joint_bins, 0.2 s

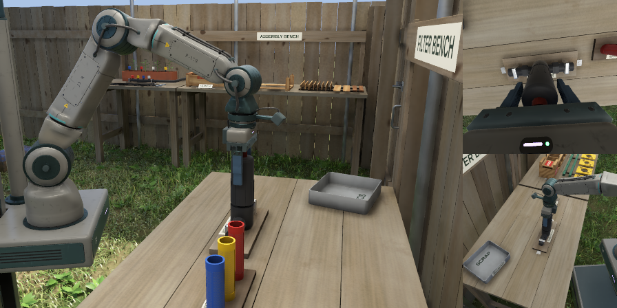R joints -6 26 -35 93 17 67 171, 546 -168 152, 0 1 -100, -41 -91 -1, 70. Torso joints 426. Camera 381 -1138 479, 14 95 -27, 99 -14 0

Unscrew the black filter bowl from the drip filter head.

128 128 128 128 128 128 131 163 128
